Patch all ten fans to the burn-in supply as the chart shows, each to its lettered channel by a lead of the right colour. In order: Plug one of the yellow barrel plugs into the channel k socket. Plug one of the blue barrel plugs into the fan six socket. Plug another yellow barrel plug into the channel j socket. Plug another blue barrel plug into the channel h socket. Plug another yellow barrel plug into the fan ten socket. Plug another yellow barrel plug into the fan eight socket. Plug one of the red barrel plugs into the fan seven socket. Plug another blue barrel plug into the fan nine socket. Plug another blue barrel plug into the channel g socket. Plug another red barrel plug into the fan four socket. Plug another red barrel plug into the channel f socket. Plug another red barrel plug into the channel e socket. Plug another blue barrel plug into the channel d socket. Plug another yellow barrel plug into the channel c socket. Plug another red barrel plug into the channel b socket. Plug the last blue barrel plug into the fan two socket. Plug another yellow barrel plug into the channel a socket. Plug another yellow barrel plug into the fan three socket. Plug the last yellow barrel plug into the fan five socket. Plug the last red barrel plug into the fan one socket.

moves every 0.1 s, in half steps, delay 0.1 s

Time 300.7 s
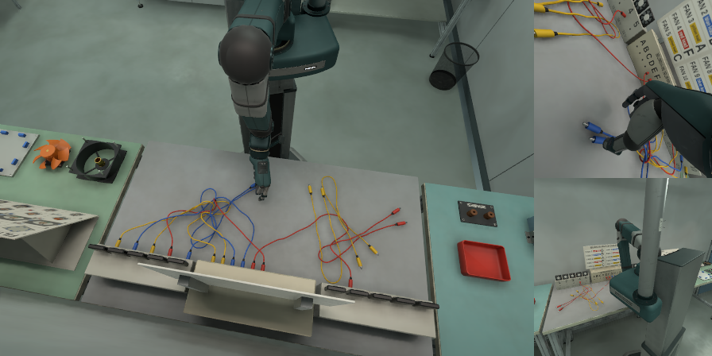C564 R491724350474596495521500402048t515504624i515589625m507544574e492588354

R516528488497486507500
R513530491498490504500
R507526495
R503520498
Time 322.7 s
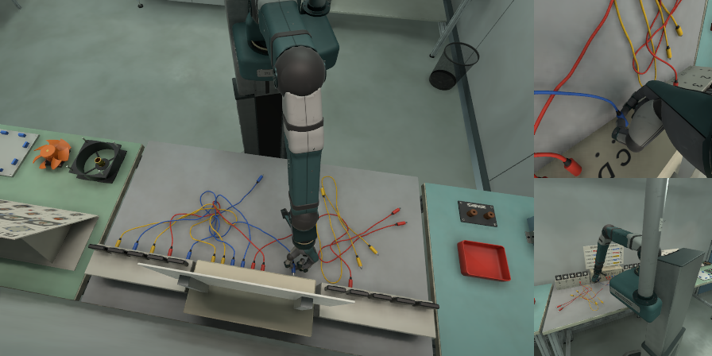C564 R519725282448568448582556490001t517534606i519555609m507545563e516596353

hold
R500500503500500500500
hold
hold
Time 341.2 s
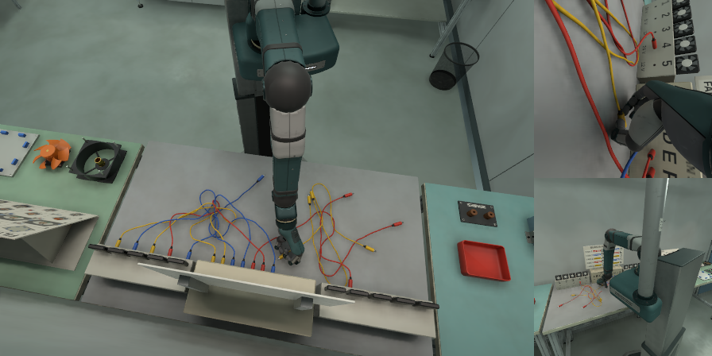C564 R512736292457583464568503427003t518533606i519557607m506543574e510603351

Rt501504499m500500497
Rt501504499i501495499m500500497
Rm500500497
Rt500505498m500500497
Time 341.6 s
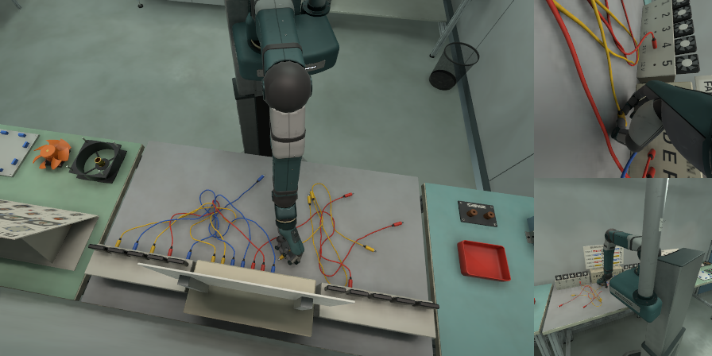C564 R512736292457583464568503427001t518534606i519557607m506543570e510603351

Rt500507497i501493497m500500497
Rt501512494i502489494m500500497
R498500501t502515492i503487492m500500497
R498488501m500500497
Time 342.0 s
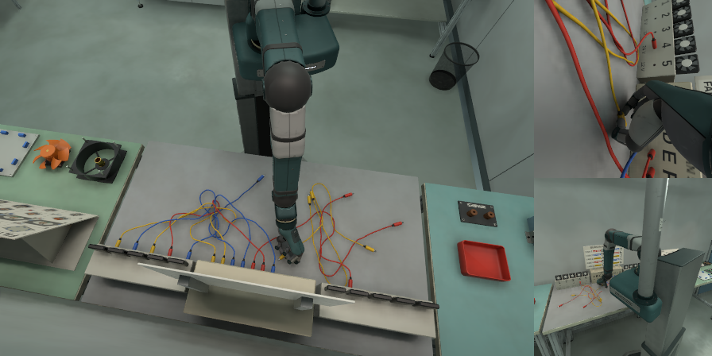C564 R512736292457583464568503427001t518534606i519557607m506543566e510603351

R496468501i503486492m500501498
R483446500496498505500t501512494i502489495m500501498
R470434499491494511500t500507496i501493497m500501498
R463440497495488521500
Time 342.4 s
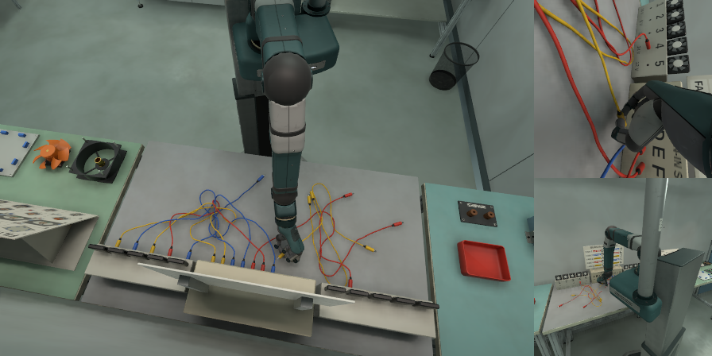C564 R509727292456581462569504428002t518534607i518556608m506544563e508594352

R468456493504480529500t501509495i502492496
R490480490517468534500i501493496
R514500488531458537500t501510495i502491495
R524510485540454536500t500512494i502490494
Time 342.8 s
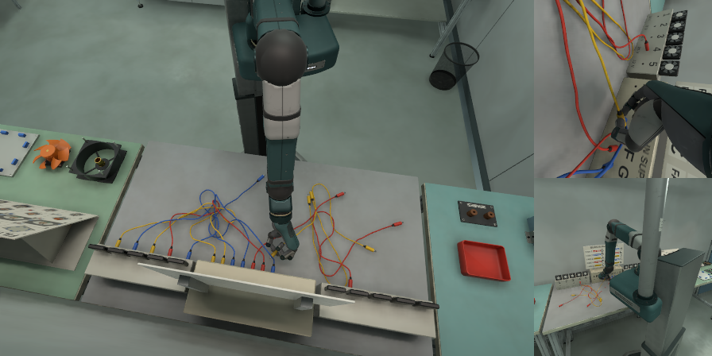C564 R505720291448574457577520439002t519534607i519556608m506545562e507588354

R527510486539454531500t500513492i502489493
R525508487535460525500t500515491i501488492
R521506488528466519500t501516491i500487492
R515512482519476513500
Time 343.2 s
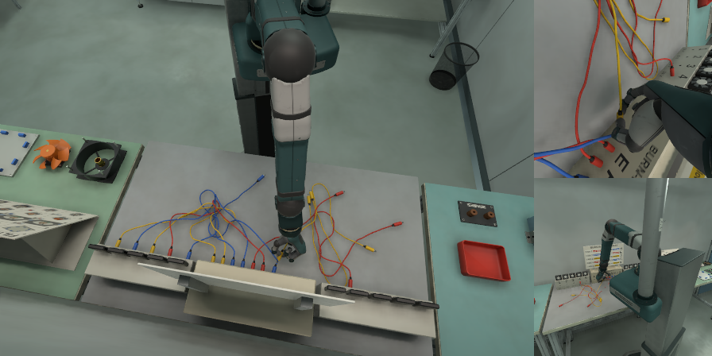C564 R510722288444572459583553480001t517534606i523555608m506545562e511590354

R509518479513486508500i500487491
R503516480507494503500t503514492i503488492
R501512487t502510494i502491494
R500504493t502508495i502493495
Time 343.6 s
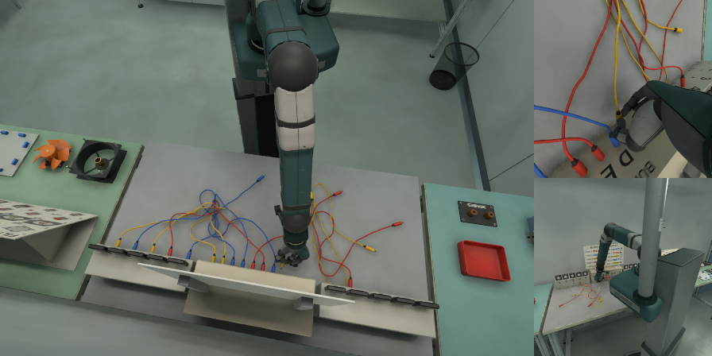C564 R511725284444573460581558492001t517535607i519556608m506545562e512595352

Rt501507496i501494496
R500500500
hold
hold
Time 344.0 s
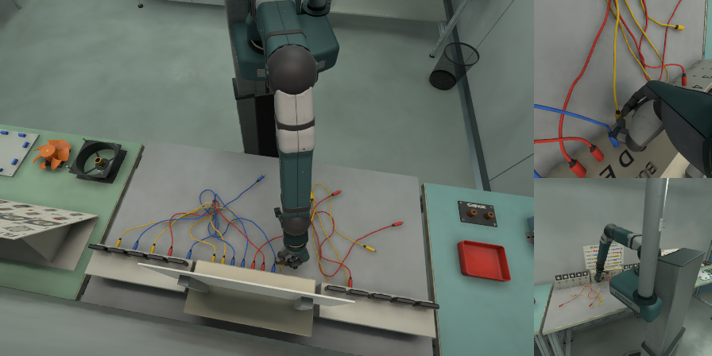C564 R511725284444573460581558492000t518535606i519556608m506545562e512595352

hold
hold
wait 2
R500498500493496500500
R503498500487494502500
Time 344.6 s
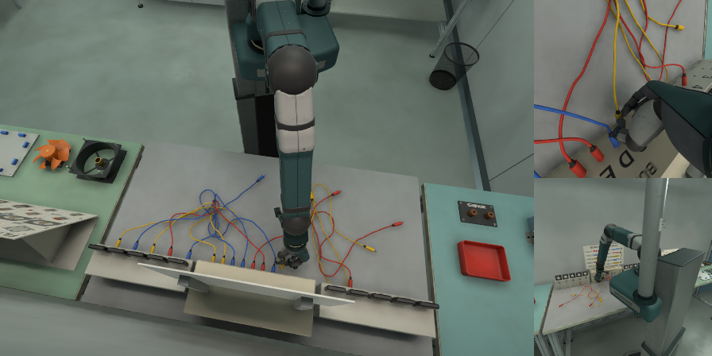C564 R511725284444572459581558492000t518535606i519556608m506545562e512595352

R503496500481492501500
R503496500477490502500
R503496500477490502500
R503496500482492503500
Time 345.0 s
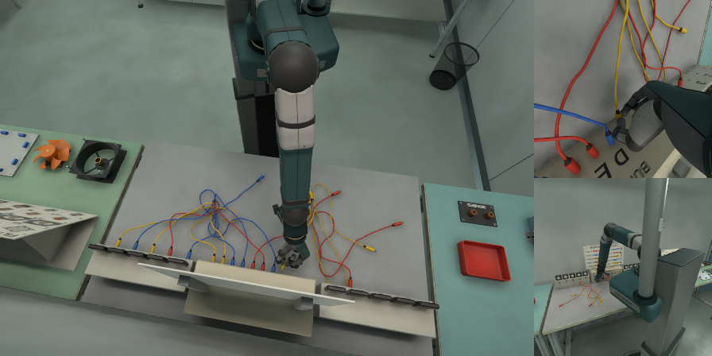C564 R512724283447563444581557488000t518535606i519556608m506545562e512594353

R503496500487494502500
R500498500491496501500
R500500500
hold
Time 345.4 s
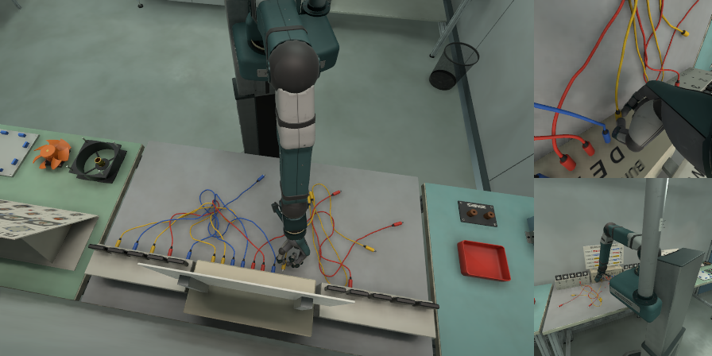C564 R513723283448559438581557487000t518535606i519556608m506545562e512594353

Rt501506497
hold
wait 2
R501498512
R503496525
